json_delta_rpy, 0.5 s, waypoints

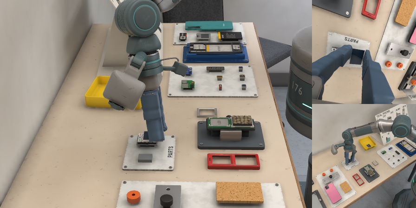R 721 204 68, -1 27 -96, 49 84 23, 32. Camera 1088 1061 652, -35 -81 -48, -91 41 -3

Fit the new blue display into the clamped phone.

{"arm": {"position": {"x": -111.7, "y": -9.0, "z": 1.7}, "rotation": {"roll": -4.4, "pitch": 0.1, "yaw": -0.2}, "grip": 0.32}}
